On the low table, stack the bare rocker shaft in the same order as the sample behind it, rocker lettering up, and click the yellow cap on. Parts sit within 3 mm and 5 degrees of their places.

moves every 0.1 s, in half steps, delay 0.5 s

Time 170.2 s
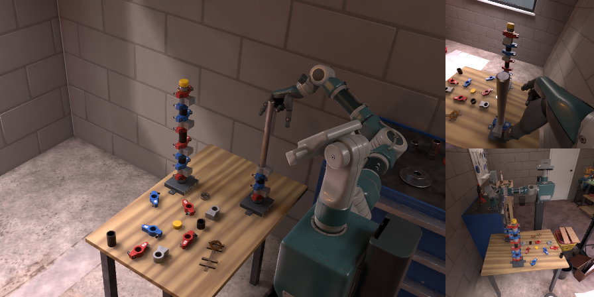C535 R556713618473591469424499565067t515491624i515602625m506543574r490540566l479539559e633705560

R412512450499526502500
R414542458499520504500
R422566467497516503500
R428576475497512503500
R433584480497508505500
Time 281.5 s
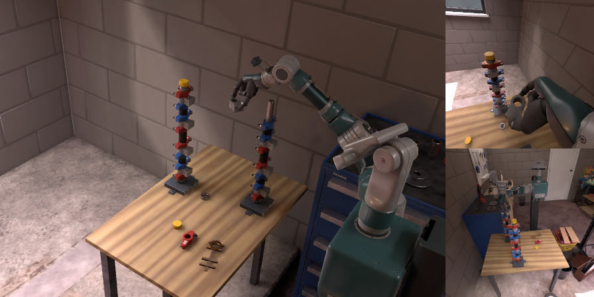C535 R526701621454586480460500592033t515514624i515578625m506545563r490542556l478542551e619705572

R572490480501474498500
R546498477501478498500
R521500477500484500500
R507502483500490500500
hold
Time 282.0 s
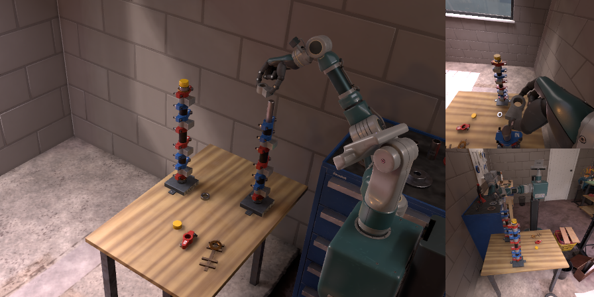C535 R551688620462586466434500575033t515514624i515578625m506545563r490542556l478542551e628700571

hold
hold
hold
hold
R500498494
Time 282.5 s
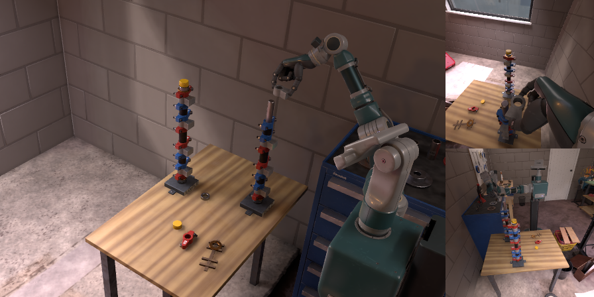C535 R559688616468586461423500564033t515514624i515578625m506545563r490542556l478542551e632701570

hold
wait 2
R492498485
R480500474
R475504469
R477506471
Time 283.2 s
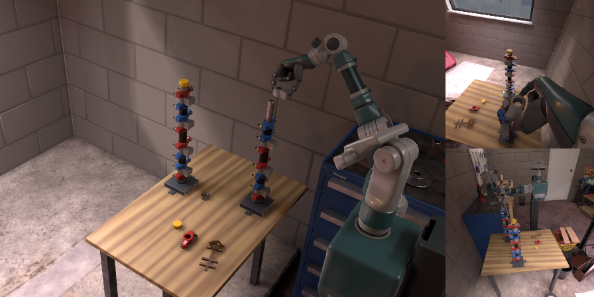C535 R559688616468586461423500564033t515514624i515578625m506545563r490542556l478542551e632701570

R483506479498500499500
R491504487
R498506491t504529494r499501500
R502508494
R501510496
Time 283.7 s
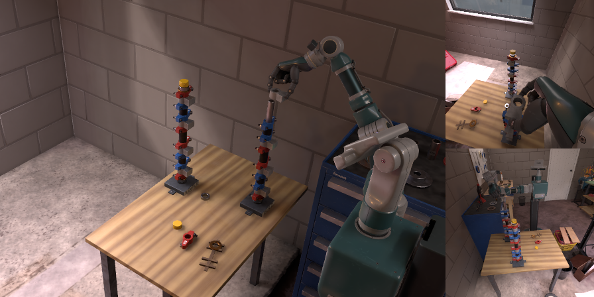C535 R554689611468586461423500564033t515514624i515578625m506545563r490542556l478542551e632702570

R501514498
R501526496
R501540496500498500500
R501556498500494500500
R501568498502490501500
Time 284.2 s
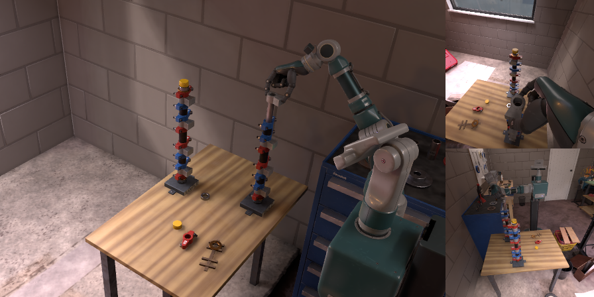C535 R553692609468586460423501564033t516514624i515578625m506545563r489543556l478542551e633704570

R501558496502490501500
R501538496500494500500
R501522496
R501514496
R501506496
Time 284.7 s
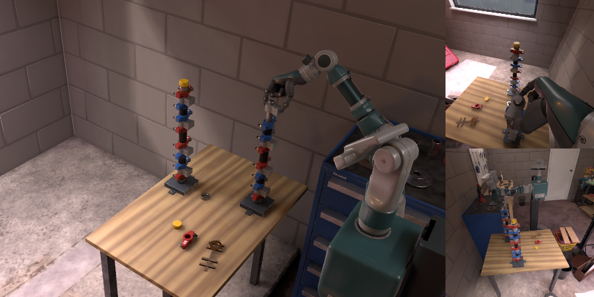C535 R553705610470586459421501561033t516514624i515578625m506545563r489543556l478542551e639707569

hold
Rt501528494
hold
Rt500522496i502478496
Rt500507499i501493499
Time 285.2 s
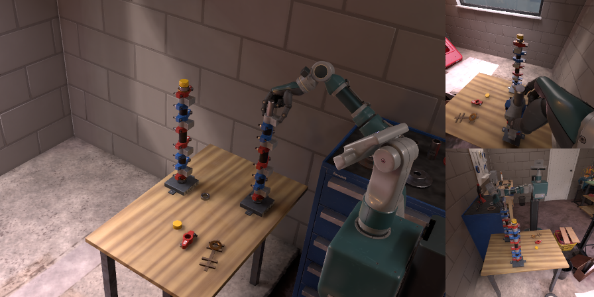C535 R553711610471586458419501559033t517514624i515579625m506545563r489543556l478542551e642709568

Rt500499500i500501500
R501498496t500499500i500501500
Rt500498500i500501500
Rt500498500i500501500
R501494496t500494500i500505500m500500502r500499501l500499501
R507482504502502501500t499490500i500511500m500499506r500499504l500500503
R512466509502506501500t499487500i500515500m500498507l500499504e495490503
R507442504504514499500t499485500i500516500m500499507r500499507l502497504e490482506
R497426489507522496500m500500505l501498504
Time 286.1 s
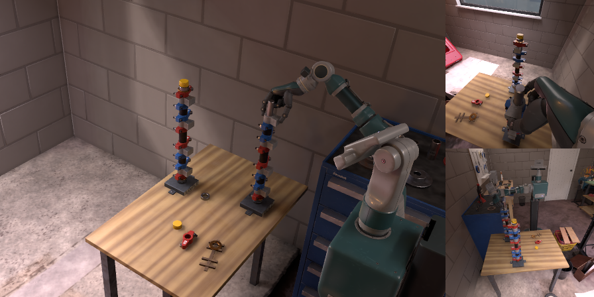C535 R553711610471586458419501559038t517511624i515582625m506545563r489543556l478542551e642709568

R472432459511524490500m500500504r500499505
R447450434512524487500l500500502
R429488425512524485500l500500502
R426524428512526487500
R429552440509528490500l501500501
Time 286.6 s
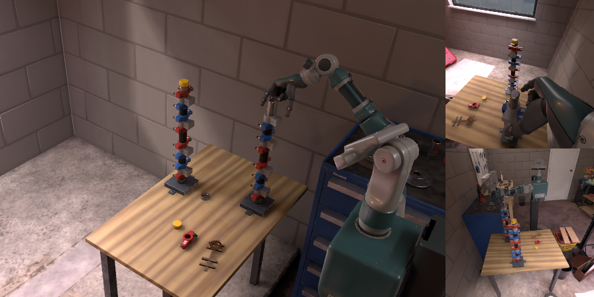C535 R554700611468588464425500566065t515492624i515602625m506543572r490541563l479539557e640706568

R433566447506528491500
R436576452504526493500
R437580456502526494500e459514506
R441584459502528494500
R444584460503528495500
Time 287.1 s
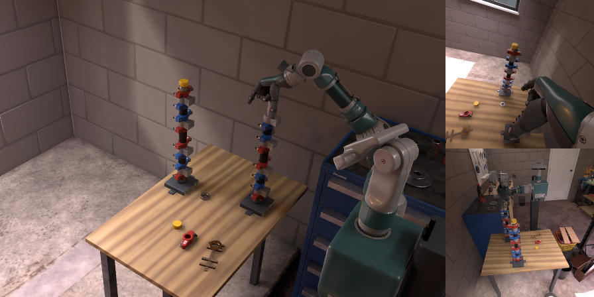C535 R537700595472594481443500582067t515491624i515602624m506543574r490540566l478539559e630705571

R447586459503526495500
R446588461502526494500
R448590461502526494500
R451590460502526494500
R453590460502526494500
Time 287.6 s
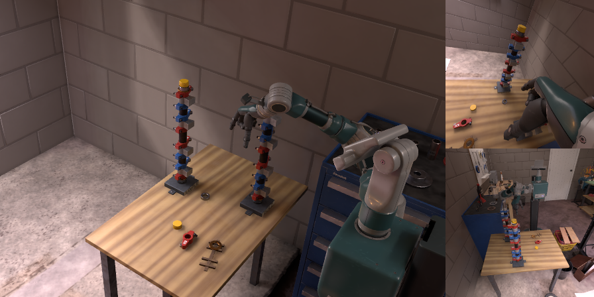C535 R521722584475596491466500594067t515491624i515602624m506543574r490540566l479539560e618710572

R455590461500526494500e432534482
R455590459499524496500
R457590459501524496500
R459594460502526494500
R459594460499526496500
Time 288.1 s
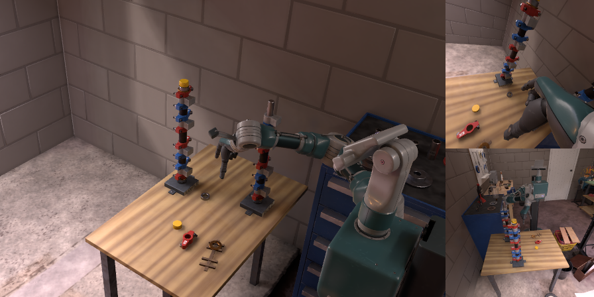C535 R506749574479598498492500600067t515491624i515602624m506543574r490540566l479539560e599720570

R461594461499526496500e436542454
R464594463499526496500e439540450
R466596464501526496500e440542445
R471598467501526498500e445544442
R478590475500522500500e458538447
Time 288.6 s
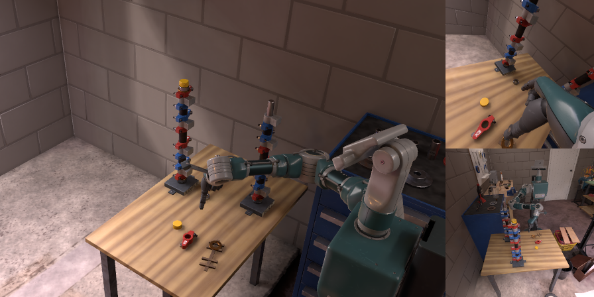C535 R496772565483599502513500599067t515491624i515602624m506543574r490540566l479539560e581731561

R488578484498518499500
R496558493500510500500
R499538496500504500500
R501520496500502500500
hold
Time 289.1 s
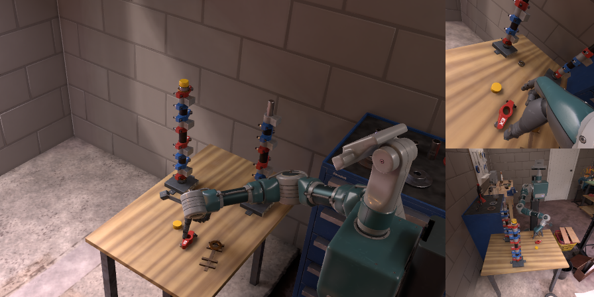C535 R487800556487599505537500593067t515491624i515602624m506543574r490540566l479539560e566742547

hold
hold
hold
hold
R500498500
